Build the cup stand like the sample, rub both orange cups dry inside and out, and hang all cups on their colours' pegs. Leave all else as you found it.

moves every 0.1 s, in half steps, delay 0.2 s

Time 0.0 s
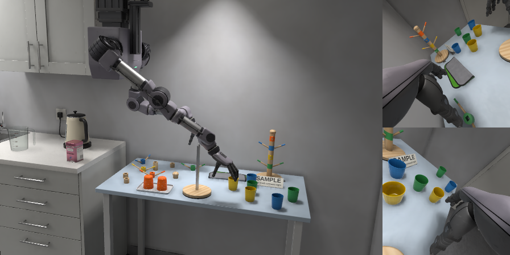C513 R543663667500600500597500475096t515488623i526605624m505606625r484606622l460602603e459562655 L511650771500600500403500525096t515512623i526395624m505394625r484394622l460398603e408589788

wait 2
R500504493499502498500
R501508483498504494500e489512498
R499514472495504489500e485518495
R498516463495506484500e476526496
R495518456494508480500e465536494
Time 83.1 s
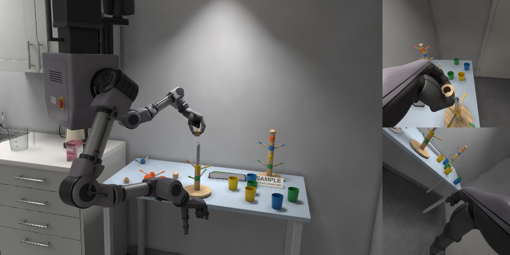C513 R505668550524597498559487579096t515488623i526605624m505606625r489540566l473537559e416609484 L506611694512589457404500473024t515474624i522436626m505435626r488458556l472460552e422588654

L510526472
L508530476
L507530486
L503532493
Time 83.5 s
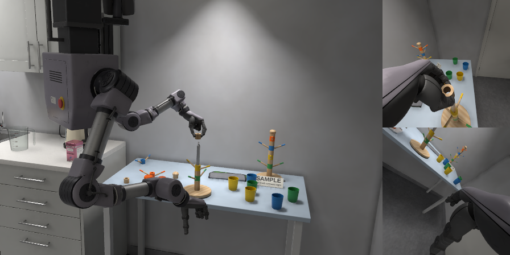C513 R505668550524597498559487579096t515488623i526605624m505606625r489540566l473537559e416609484 L508616689512589456404500473024t515474624i522436626m505435626r488458556l472460552e423590650

L499530498
L500530500
L500530500
L500528500
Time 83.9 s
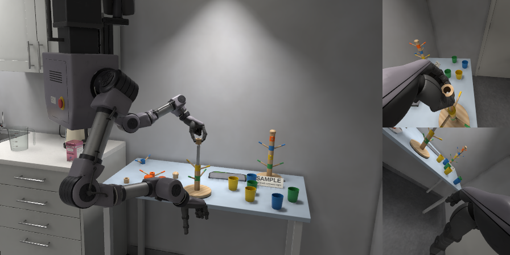C513 R504668550524597498559487579096t515488623i526605624m505606625r489540566l473537559e416609484 L508622688512589456404500473024t515474624i522436626m505435626r488458556l472460552e422592648

L498522501
L498514501
L500506500
hold
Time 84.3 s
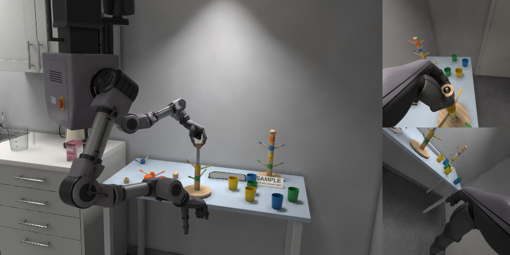C513 R505668550524597498559487579096t515488623i526605624m505606625r489540566l473537559e416609484 L508627689512589457404500473024t515474624i522436626m505435626r488458556l472460552e421592648

hold
hold
L500528500
L500556500
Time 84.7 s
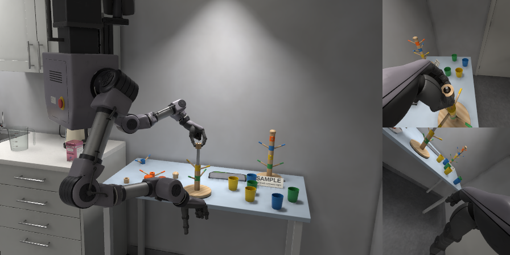C513 R505668550524597498559487579096t515488623i526605624m505606625r489540566l473537559e416609484 L508627689512589457404500473024t515474624i522436626m505435626r488458556l472460552e421592648

L497580499
L500582500
L500578500
L499562498
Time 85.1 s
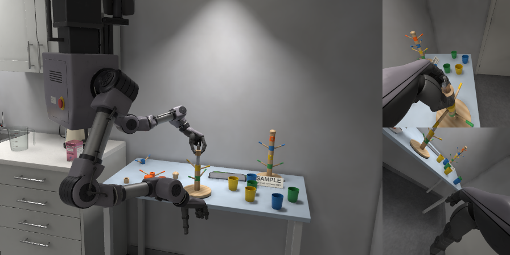C513 R505668550524597498559487579096t515488623i526605624m505606625r489540566l473537559e416609484 L508641689512589456404500473024t515474624i522436626m505435626r488458556l472460552e421592649

L500538500
L500522500
L500508500
hold
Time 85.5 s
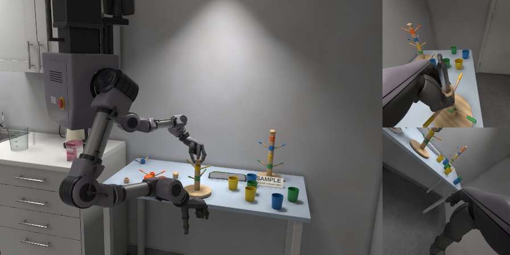C513 R505668550524597498559487579096t515488623i526605624m505606625r489540566l473537559e416609484 L508650689512589456404500473024t515474624i522436626m505435626r488458556l472460552e422591650

hold
Lt501494499i500503499m500503499
Lt500499500i500500501m500501500
Lt500501500i500499500m500499500
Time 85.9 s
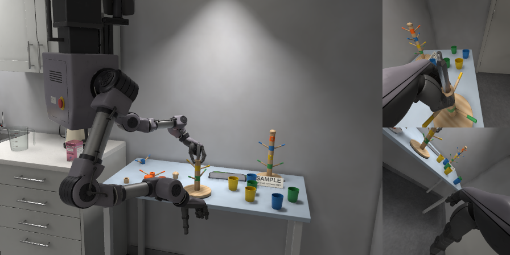C513 R505668550524597498559487579096t515488623i526605624m505606625r489540566l473537559e416609484 L508650689512589457404500473024t515474624i522436626m505435626r488458556l472460552e422591650

hold
Lt500501500i500499499m500499500
Lt500501500i500499500m500499500
Lt500505500i501495500m500494500
Lt500507500i501491500m500491500r500501505l500501504
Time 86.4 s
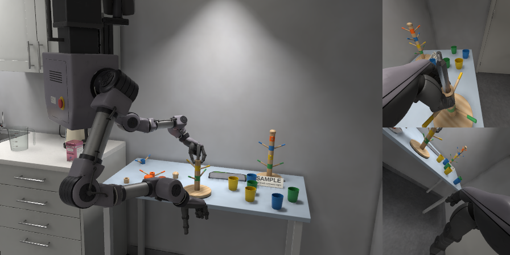C513 R505668550524597498559487579096t515488623i526605624m505606625r489540566l473537559e416609484 L508651688512589457404500473027t515476625i522434626m505433626r488458556l472460552e422591650

Lt500509500i501489500m500489500r500502506
Lt500506500r500502507l500501505
Lt500503500r500501505l500501504
Lm500499500r500500504l500501504
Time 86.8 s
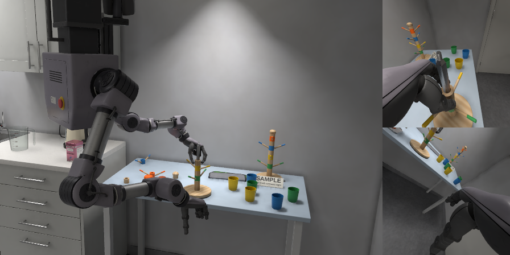C513 R505668550524597498559487579096t515488623i526605624m505606625r489540566l473537559e416609484 L508651688512589457404500473045t515483625i523424626m505423626r489460561l473461555e422591650

hold
hold
L497494507
L493484519
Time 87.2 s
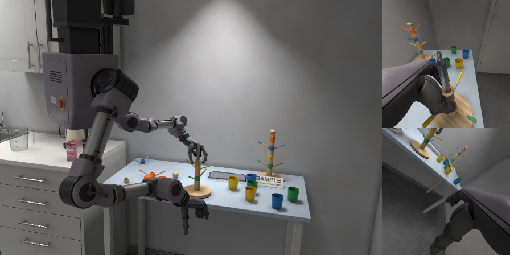C513 R505668550524597498559487579096t515488623i526605624m505606625r489540566l473537559e416609484 L508651688512589457404500473049t515485625i523422626m505421626r489460566l473462559e422591650

L487474532499496503500
L478468540499492506500
L465470545497484509500
L454478547494476513500
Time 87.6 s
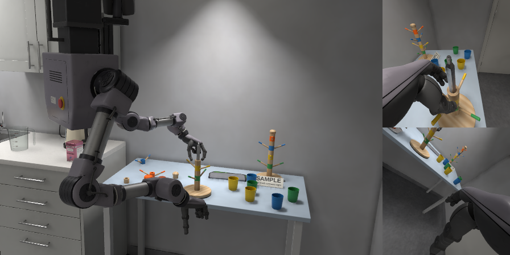C513 R505668550524597498559487579096t515488623i526605624m505606625r489540566l473537559e416609484 L506646694512589457404498470049t515485625i523422626m505421626r489460566l473462559e420590653

L442496547492468517500
L435518547490462518500
L432544542491460520500
L438566533495462518500
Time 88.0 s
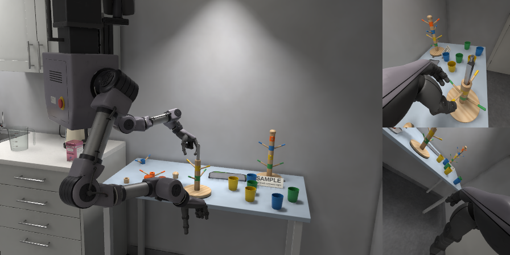C513 R505668550524597498559487579096t515488623i526605624m505606625r489540566l473537559e416609484 L494644704512588454414486451049t515485625i523422626m505421626r489460566l473462559e414595654

L445574529495466515500
L455572522498474511500
L468556516500482507500
L479542509501488504500
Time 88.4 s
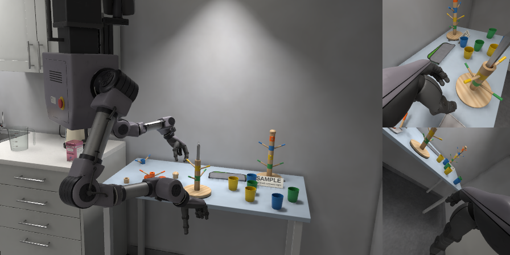C513 R504668550524597498559487579096t515488623i526605624m505606625r489540566l473537559e416609484 L483658710513588454430475433049t515485625i523422626m505421626r489460566l473462559e408600654

L488524503499494503500
hold
hold
hold
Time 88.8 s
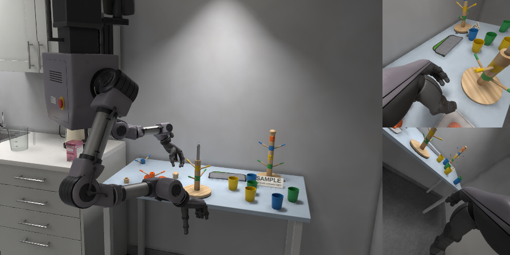C513 R505668550524597498559487579096t515488623i526605624m505606625r489540566l473537559e416609484 L480664711514588454435474429049t515485625i523422626m505421626r489460566l473462559e407601654

hold
B503502500
B509508500
B519517500
L500498507 B529526501
B538533501
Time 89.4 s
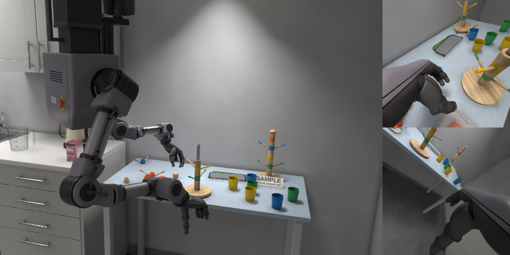C513 R505668552524597498559487579096t515488623i526605624m505606625r489540566l473537559e417609488 L480665714514588454435474429049t515485625i523422626m505421626r489460566l473462559e407601659

B545539501
B549542501
B549543501
B548542500
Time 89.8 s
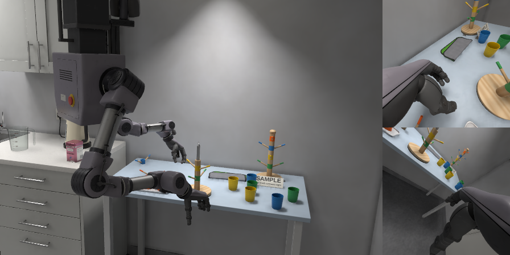C513 R508668575524597499559487580096t515488623i526605624m505606625r489540566l473537559e421609511 L483664736514588455435474429049t515485625i523422626m505421626r489460566l473462559e411601682

B545539500
B539534501
B531527501
B521518500
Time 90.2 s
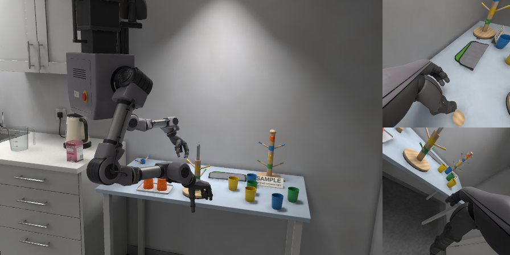C513 R512668601524597499559487580096t515488623i526605624m505606625r489540566l473537559e424609536 L487664762514588455435474429049t515485625i523422626m505421626r489460566l473462559e414601707

B511509500
hold
L499502496
hold
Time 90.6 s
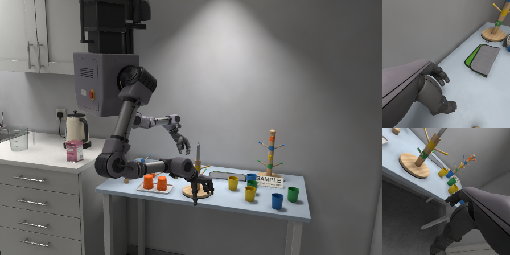C513 R514668611524597498559487580096t515488623i526605624m505606625r489540566l473537559e426609544 L488664773514588455435474429049t515485625i523422626m505421626r489460566l473462559e415601715

hold
hold
hold
L496502501500498500500
